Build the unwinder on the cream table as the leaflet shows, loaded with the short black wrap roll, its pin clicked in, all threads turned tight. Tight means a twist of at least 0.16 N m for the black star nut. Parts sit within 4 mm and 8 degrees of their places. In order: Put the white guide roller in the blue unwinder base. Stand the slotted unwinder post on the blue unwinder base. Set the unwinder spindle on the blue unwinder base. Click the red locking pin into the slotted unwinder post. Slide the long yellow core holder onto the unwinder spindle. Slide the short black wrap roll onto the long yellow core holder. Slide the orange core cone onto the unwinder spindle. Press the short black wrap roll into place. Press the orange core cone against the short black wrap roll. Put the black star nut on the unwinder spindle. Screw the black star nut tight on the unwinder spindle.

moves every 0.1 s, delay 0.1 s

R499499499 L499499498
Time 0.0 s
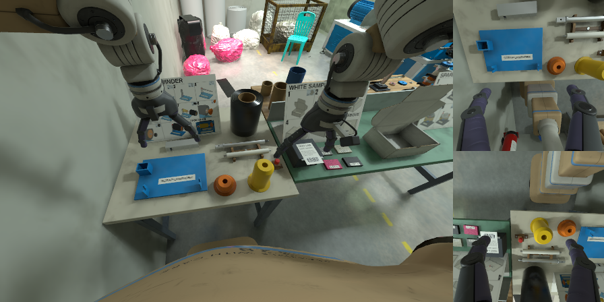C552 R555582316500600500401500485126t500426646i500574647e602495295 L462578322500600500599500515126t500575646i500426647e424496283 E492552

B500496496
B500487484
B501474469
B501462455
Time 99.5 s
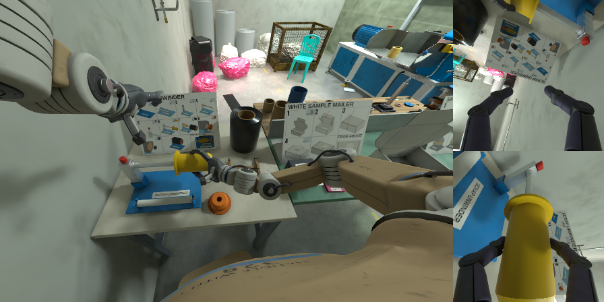C548 R467617344419527552499410544065t500457646i500539646e580583313 L446553339482561577412525459053t500535646i500466646e420487257 E479547

R466496495
R466496495
R465496495
R466496495e465500497
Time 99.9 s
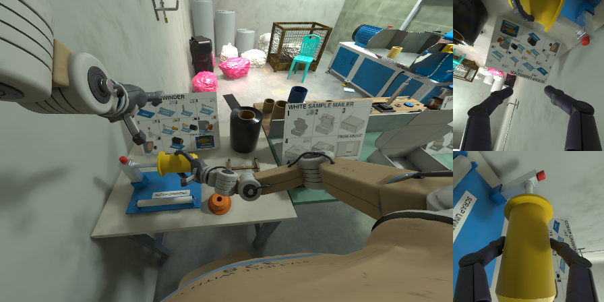C548 R452617343419527552499410544065t500457646i500539646e566585313 L446553339482561577412525459053t500535646i500466646e420486257 E479547

R466496495e465498496
R469497496e468498495
R472497496
R478497497
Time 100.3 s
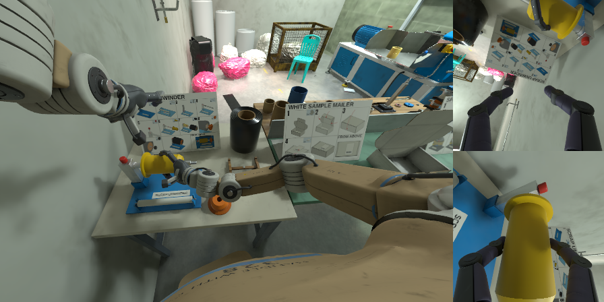C548 R438617342419527552499410544065t500457646i500539646e552585310 L446554339482561577412525459053t500535646i500466646e420486257 E479547

R482496497
R486496497
R487497497
R492497498
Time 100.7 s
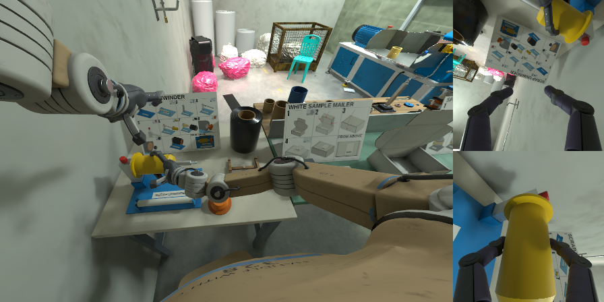C548 R430616341419527552499410544065t500457646i500539646e544585308 L446553339482561577412525459053t500535646i500466646e420487257 E479547

hold
hold
R500498499
hold
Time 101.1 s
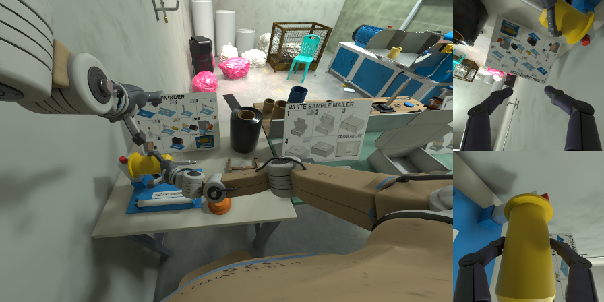C548 R429616341419527552499410544065t500457646i500539646e542585307 L446553339482561577412525459053t500535646i500466646e420487257 E479547

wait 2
Rt500523496i500467492
Rt500508500i500488499
Rt500499500i500501500
Rt500497500i500503500
R500499499t500496500i500505500
Rt500488500i500515500
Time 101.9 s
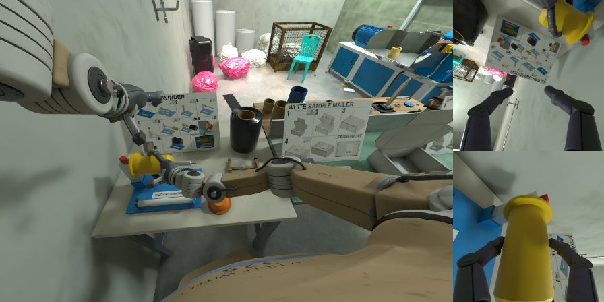C548 R428616341419527552499410544071t500453646i500541646e541585307 L446553339482561577412525459053t500535646i500466646e420487257 E479547

Rt500488500i500513500
Rt500494500i500509500
Rt500501500
hold
Rt500502500
hold
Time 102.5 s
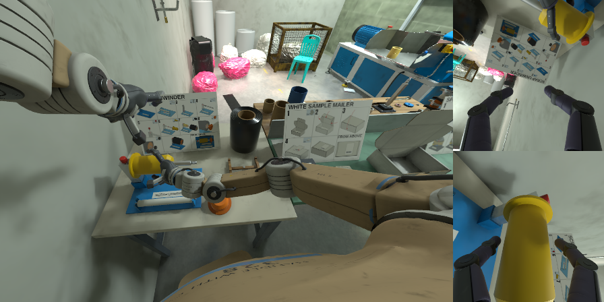C548 R429616341419527552499410544092t500445646i500554647e541585307 L446553339482561577412526459053t500535646i500466646e420487257 E479547

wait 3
R501498499
R503498498
R510495493
R519492487
R524490482e523501509
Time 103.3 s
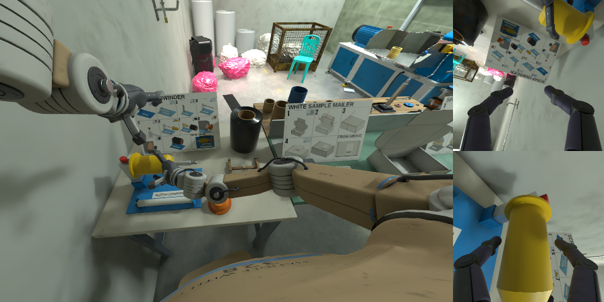C548 R431615339419527552499410545092t500445646i500554647e543585307 L446553339482561577412526459053t500535646i500466646e420487257 E479547

R525490482e522500508
R523491484
R518492487
R510495493
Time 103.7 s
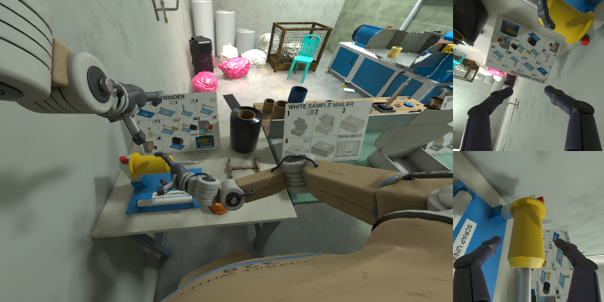C548 R441612333419527552499411545092t500445646i500554647e552586310 L446553339482561577412526459053t500535646i500466646e420487257 E479547

hold
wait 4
R501499499
hold
R501499499
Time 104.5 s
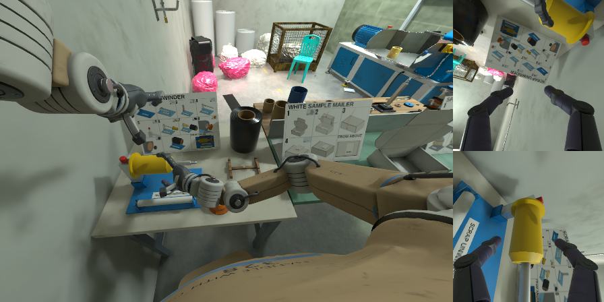C548 R443611332419527552499410544092t500445646i500554647e555586311 L446553339482561577412525459053t500535646i500466646e420487257 E479547

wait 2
R509491499502498496500t500512500i500488500
R519483501505497491500
R526476504507496487500i500488500
R528474507508496485500t500505500i500495500e525472522
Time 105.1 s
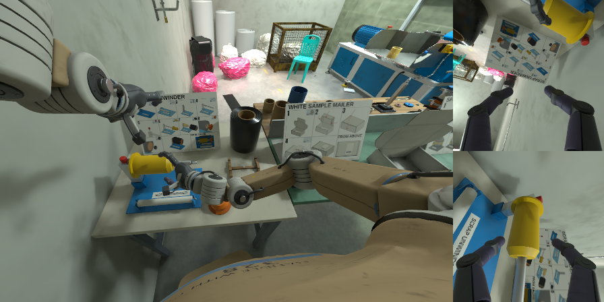C548 R447608332420530551492409541075t500454646i500546647e559584314 L446553339482561577412526459053t500535646i500466646e420487257 E479547

R528473512509495484500t500503500i500496500e525469521
R527475516509495483500t500493500i500498500e522471517
R527477520509496483500t500503500i500487499e516473514
R527478524509496483500t500503500i500499500e509471513
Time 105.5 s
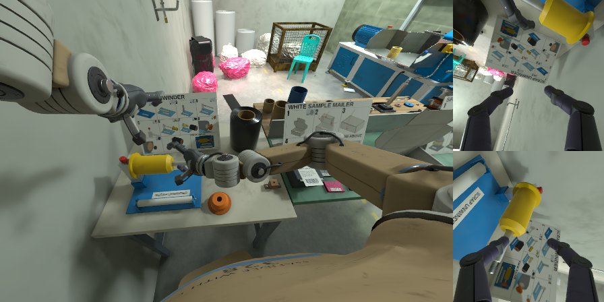C548 R458599337424541551470409529066t500457646i500540647e568572322 L446553339482561577412525459053t500535646i500466646e420487257 E479547

R527479527508496482500t500511499i500489498e503468513
R526481530508497482500t500502500i500505500e500467512
R525483533508498482500e498467510
R525485534508498481500e498468509
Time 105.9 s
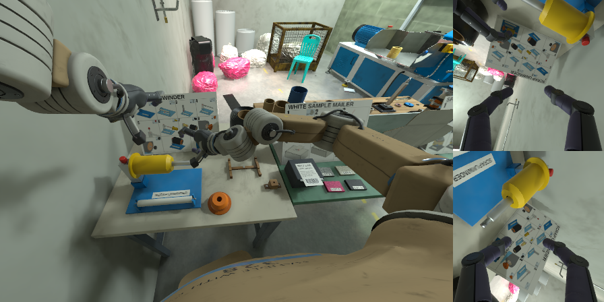C548 R469591348432551553448416515052t500463646i500532646e572560327 L446553339482561577412525459053t500535646i500466646e420487257 E479547

R524487535508499481500e497470507
R524489537508500481500
R524491538508500481500
R524494538507501481500
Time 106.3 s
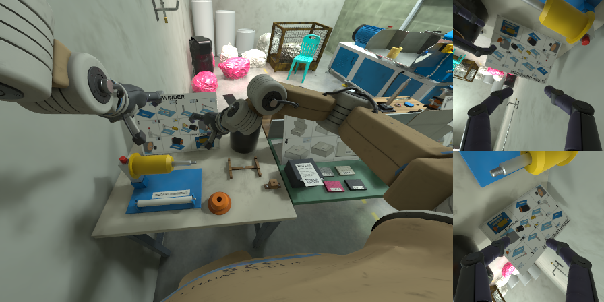C548 R479586364445560558428431504061t500461646i500538646e572548329 L446553339482561577412525459053t500535646i500466646e420487257 E479547

R523497537507502482500
R523499537506502482500
R524502538506503481500
R524505538505503481500
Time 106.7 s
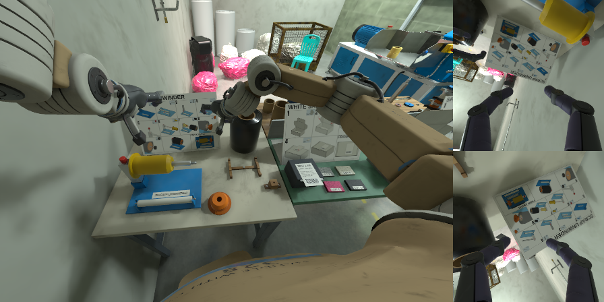C548 R490586380463566565412452499061t500461646i500538646e570542330 L446554339482561577412525459053t500535646i500466646e420487257 E479547

R524509536504503481500
R525512536503504481500
R526515534502505482500
R524516531502504483500
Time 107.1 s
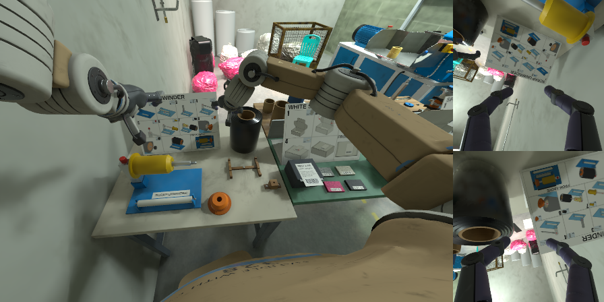C548 R501590397485570570403478501061t500461646i500539646e563538330 L446553339482561577412525459053t500535646i500466646e420487256 E479547

R520514524501503486500
R514510515501503490500
R507505507501502495500
R503502502501501498500
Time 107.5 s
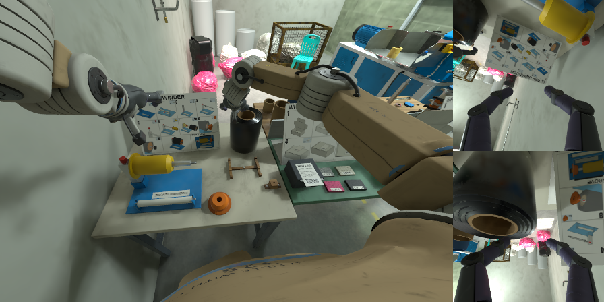C548 R510597408502571570400498506061t500461646i500539646e554539329 L446554339482561577412525459053t500535646i500466646e420486256 E479547

hold
hold
hold
hold
hold
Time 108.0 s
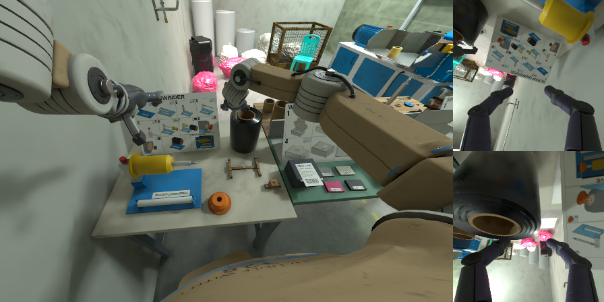C548 R511597409504570571400499507061t500461646i500539646e553539329 L446553339482561577412525459053t500535646i500466646e420486256 E479547

R500498496
hold
hold
hold
R499510497500500499500
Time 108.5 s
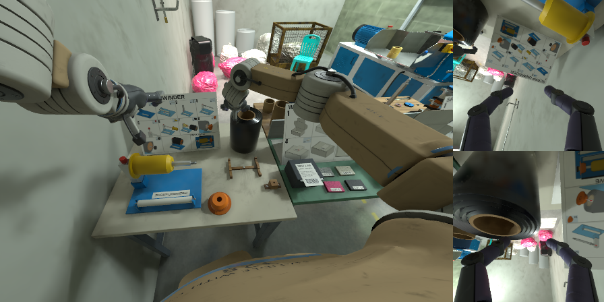C548 R511597409504570571400499507061t500461646i500539646e553539329 L446553339482561577412525459053t500535646i500466646e420487256 E479547

R499521497
R500523497
R501518498
R501510498
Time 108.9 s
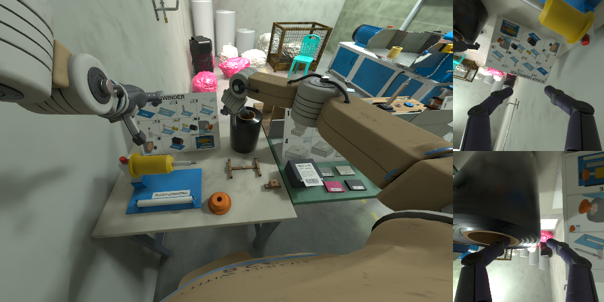C548 R511604408505571571400500507061t500461646i500539646e552543328 L446554339482561577412525459053t500535646i500466646e420487256 E479547

hold
hold
Rt500505500i500495500
hold
Rt500505500i500495500
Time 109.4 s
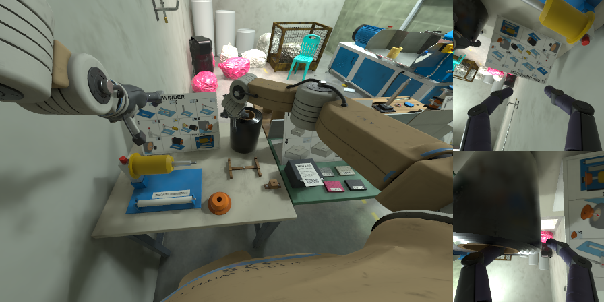C548 R511607409505570571400500507060t500462646i500538646e552545328 L446553339482561577412525459053t500535646i500466646e420486256 E479547

Rt500505500i500495500
Rt500505500i500495500
Rt500505500i500495500
Rt500505500i500495500
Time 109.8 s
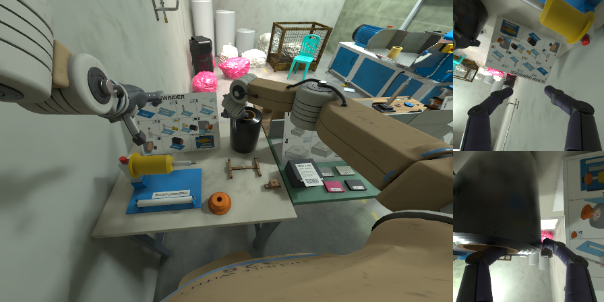C548 R511607409505570571400500507047t500468646i500532646e552545328 L446553339482561577412525459053t500535646i500466646e420486256 E479547

Rt500505500i500495500
Rt500505500i500495500
Rt500501500i500499500
Rt500511497i500485496
Rt500521492i500471488
Rt500528488i500461482
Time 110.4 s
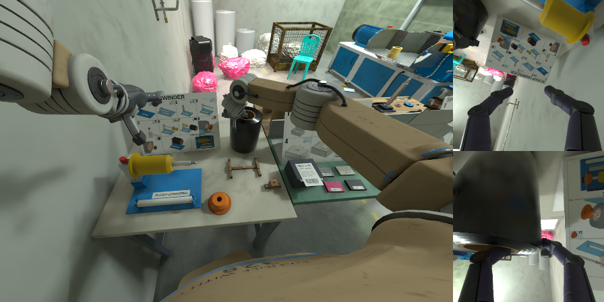C548 R511607409505570571400500507036t500474646i500527646e552545328 L446553339482561577412525459053t500535646i500466646e420486256 E479547

R500491497e496494500
R500485497
R500482497t500527489i500462482
R501484497
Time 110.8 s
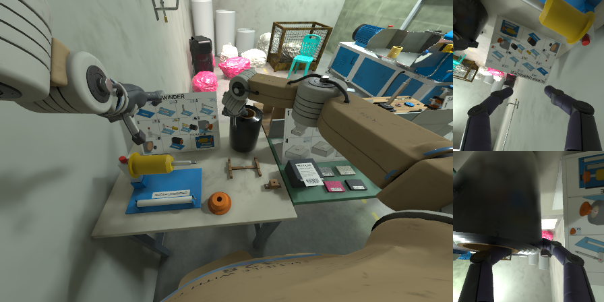C548 R511604408505570571400500506034t500475646i500526646e553542328 L446553338482561577412525459053t500535646i500466646e420486256 E479547

R501488498
R500493498
hold
hold
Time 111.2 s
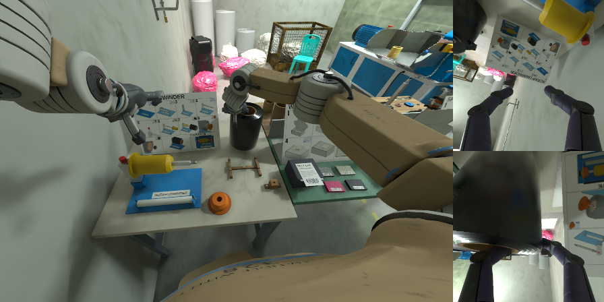C548 R511601408505570571400500507034t500475646i500526646e553540329 L446553338482561577412525459053t500535646i500466646e420486256 E479547

hold
R503490486500499504500
R507483473500498510500
R512477465500497515500
R514476462500497518500
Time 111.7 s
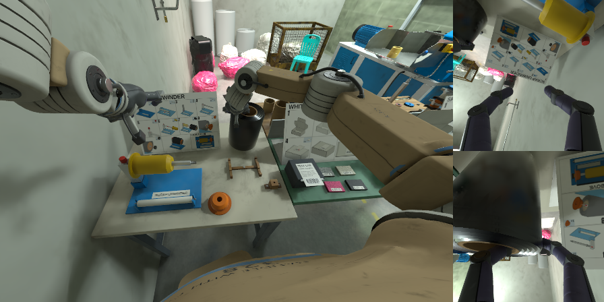C548 R512598403499570571400493505034t500475646i500526646e562540330 L446553338482561577412526459053t500535646i500466646e420486256 E479547

R513479464500497518500
R511482466500497519500e553502490
R510485468500497519500
R510487470499497519500
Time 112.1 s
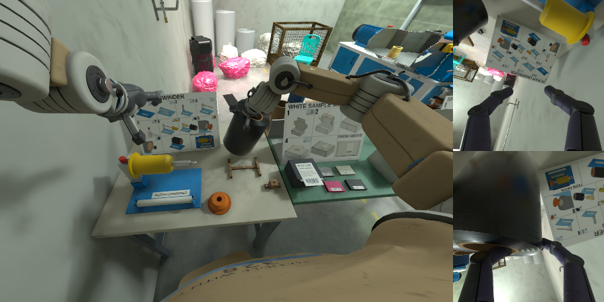C548 R516590389477566571406467501034t500475646i500526646e585540328 L446553339482561577412525459053t500535646i500466646e419486256 E479547

R509490472499497520500
R508493473499497520500
R508497474499497519500
R507499476499497520500
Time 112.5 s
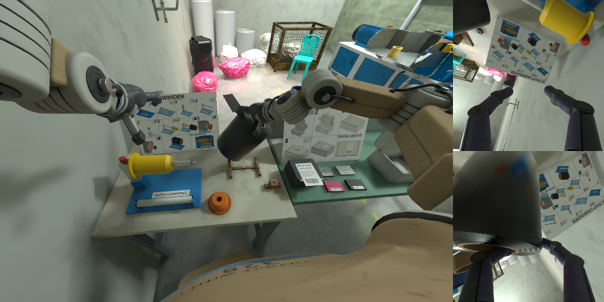C548 R520586378457558569419442498034t500475646i500526646e605544319 L446553339482561577412525459053t500535646i500466646e419486256 E479547

R506501477499498520500
R505503477500498521500
R503506478500498520500
R503508479499498520500
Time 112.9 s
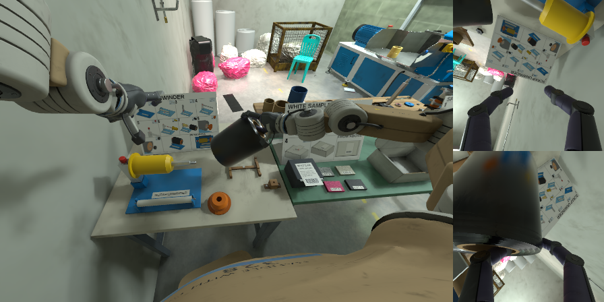C548 R522587369441545567438422497034t500475646i500526646e619549307 L445553339482561577412525459053t500535646i500466646e419487256 E479547

R502511479499499521500
R502514479499499521500
R500516479499500521500
R499518479499500521500
